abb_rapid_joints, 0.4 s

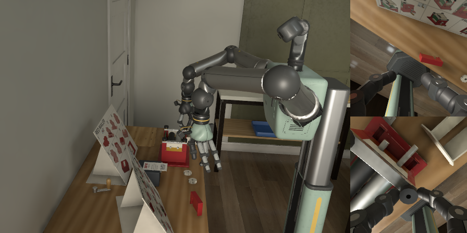R joints 109 64 -125 104 -71 4 -101, 481 -406 148, 0 0 -100, -66 -75 0, 22, tips 0 -21 146, 23 101 131, 0 19 147, -23 101 131. L joints 138 53 -130 123 -76 23 -88, 440 297 308, -1 0 -100, 50 -87 0, 34, tips 0 27 145, 23 -103 129, 0 -25 147, -23 -103 129. Torso joints 813. Base. Camera 520 1474 909, 1 -94 -35, -100 -3 6
T_ROB_R: MoveAbsJ [109.1,63.9,-124.8,103.7,-70.9,4.1,-100.8], vmax, fine, tool0;
T_ROB_R: g_MoveTo 21.9;
T_ROB_R: Set_thumb [0.0,-20.9,145.8];
T_ROB_R: Set_index [23.0,101.2,130.5];
T_ROB_R: Set_middle [0.0,18.7,147.3];
T_ROB_R: Set_ring [-23.0,100.5,131.1];
T_ROB_L: MoveAbsJ [138.2,53.2,-130.3,122.7,-76.1,23.4,-87.9], vmax, fine, tool0;
T_ROB_L: g_MoveTo 33.5;
T_ROB_L: Set_thumb [0.0,26.6,144.6];
T_ROB_L: Set_index [23.0,-102.7,129.2];
T_ROB_L: Set_middle [0.0,-24.7,146.8];
T_ROB_L: Set_ring [-23.0,-102.7,128.9];
Set_torso [812.9];
Set_base [0.0,0.0,0.0];

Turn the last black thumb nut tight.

T_ROB_R: MoveAbsJ [105.7,64.7,-120.1,103.6,-73.0,2.7,-64.4], vmax, fine, tool0;
T_ROB_R: g_MoveTo 3.5;
T_ROB_R: Set_thumb [0.0,16.6,122.5];
T_ROB_R: Set_index [23.0,93.6,136.7];
T_ROB_R: Set_middle [0.0,-31.6,108.8];
T_ROB_R: Set_ring [-23.0,93.5,136.4];
T_ROB_L: g_MoveTo 33.3;
T_ROB_L: Set_thumb [0.0,25.8,145.0];
T_ROB_L: Set_index [23.0,-102.7,129.3];
T_ROB_L: Set_middle [0.0,-24.6,146.9];
T_ROB_L: Set_ring [-23.0,-102.7,128.8];
Set_base [0.0,-0.1,0.0];
